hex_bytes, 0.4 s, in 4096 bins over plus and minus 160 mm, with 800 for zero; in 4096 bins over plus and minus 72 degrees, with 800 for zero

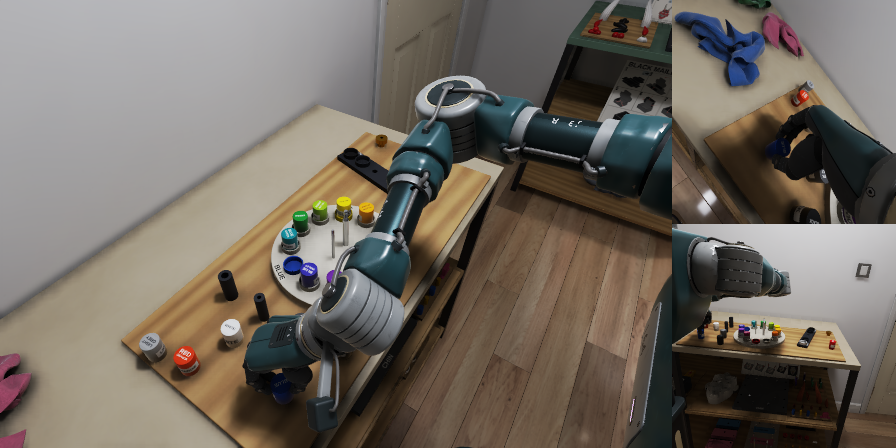R -85 555 236, 0 100 -1, -98 0 21, 22, tips 15 28 124, 24 64 126, 6 65 125, -10 40 62, -21 39 56. Base. Camera 609, -1 71 71, 100 1 0

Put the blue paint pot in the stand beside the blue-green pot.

61787C5FB7FF7F87F2EC87F379B83B80682B8178028278178018057DA7FD8017E0800800800
